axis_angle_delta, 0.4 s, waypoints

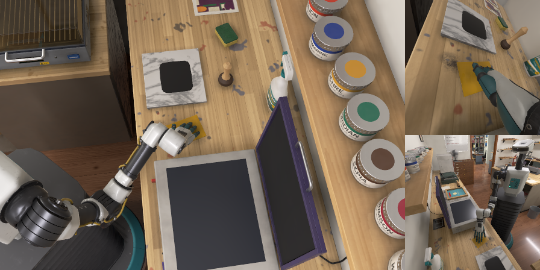R 495 -199 8, -17 -3 -99, 95 27 -17, 29, tips 55 104 74, 26 141 101, 4 155 100, -18 145 97, -39 120 89. Camera 53 -596 1439, 34 22 -91, 60 -80 3

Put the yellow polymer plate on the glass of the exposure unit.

position: -5.2 3.6 0.0; rotation: 0.09 0.18 0.98 20.7; gripper: 2.8; thumb: 0.0 0.0 0.0; index: 0.0 0.3 -0.4; middle: 0.2 -0.4 0.5; ring: 0.0 -0.1 0.0; little: 0.0 0.2 -0.3
